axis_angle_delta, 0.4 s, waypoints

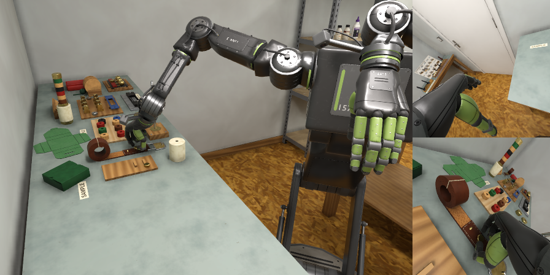R 117 -715 869, -1 1 -100, -41 -91 0, 12, tips 17 28 107, 18 66 108, 7 44 73, -10 41 64, -22 39 59. L 421 -65 1149, 0 0 -100, -100 0 0, 96, tips 15 12 123, 21 -106 124, 4 -106 125, -13 -107 122, -28 -104 102. Base. Camera 941 -174 1400, -85 -28 -45, -32 95 1

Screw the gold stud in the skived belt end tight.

right position: 0.1 0.0 0.1; rotation: 0.01 -0.02 1.00 40.7; gripper: 1.2; thumb: 0.1 0.1 0.0; index: 0.1 0.0 0.0; middle: 0.0 0.0 0.0; ring: 0.0 0.0 0.1; little: 0.1 0.0 0.1
left position: 0.0 0.0 0.0; rotation: -0.65 -0.76 0.10 0.1
base: 0.0 0.0 0.0
